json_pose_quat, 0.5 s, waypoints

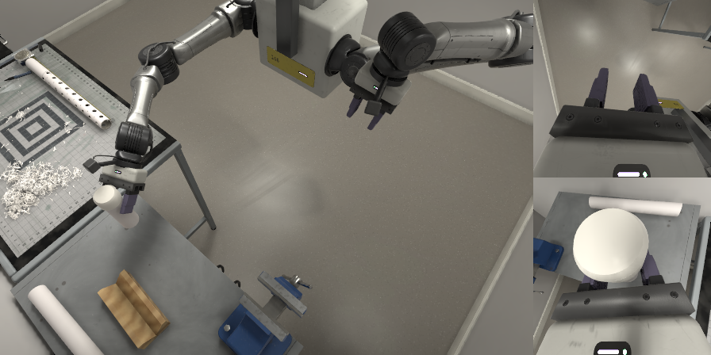R 793 16 244, 79 33 -51, 39 -92 0, 48. L 313 387 431, 22 -11 -97, 8 -99 13, 41. Base. Camera 793 566 978, -36 -37 -86, -66 75 -4
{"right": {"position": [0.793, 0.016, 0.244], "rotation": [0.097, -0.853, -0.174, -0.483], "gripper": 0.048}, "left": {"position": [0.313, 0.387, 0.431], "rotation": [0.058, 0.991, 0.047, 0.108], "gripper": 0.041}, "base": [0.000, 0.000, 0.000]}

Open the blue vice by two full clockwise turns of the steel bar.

{"right": {"position": [0.794, 0.013, 0.245], "rotation": [0.097, -0.852, -0.174, -0.484], "gripper": 0.038}, "left": {"gripper": 0.001}}
